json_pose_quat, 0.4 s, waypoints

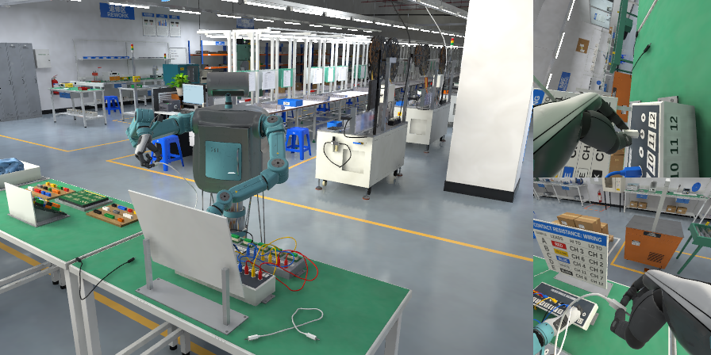R 596 -70 390, -10 58 -81, 91 -27 -31, 0, tips 18 36 106, 18 58 108, 6 45 62. L 661 138 100, 53 24 -82, -62 77 -18, 0, tips 12 -38 124, 16 -58 125, 7 -45 63. Base. Camera 1989 888 832, -90 -32 -28, -33 94 1
{"right": {"position": [0.596, -0.070, 0.390], "rotation": [0.283, -0.785, -0.535, -0.128], "gripper": 0.000, "thumb": [0.018, 0.036, 0.106], "index": [0.018, 0.058, 0.108], "middle": [0.006, 0.045, 0.062]}, "left": {"position": [0.661, 0.138, 0.100], "rotation": [0.303, -0.342, 0.890, 0.016], "gripper": 0.000, "thumb": [0.012, -0.038, 0.124], "index": [0.016, -0.058, 0.125], "middle": [0.007, -0.045, 0.063]}, "base": [0.000, 0.000, 0.000]}

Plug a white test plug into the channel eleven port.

{"right": {"rotation": [0.283, -0.785, -0.536, -0.130], "thumb": [0.018, 0.052, 0.095], "index": [0.022, 0.043, 0.098]}, "left": {"position": [0.659, 0.140, 0.085], "rotation": [0.305, -0.342, 0.889, 0.023], "thumb": [0.019, -0.071, 0.107], "index": [0.023, -0.025, 0.107]}}
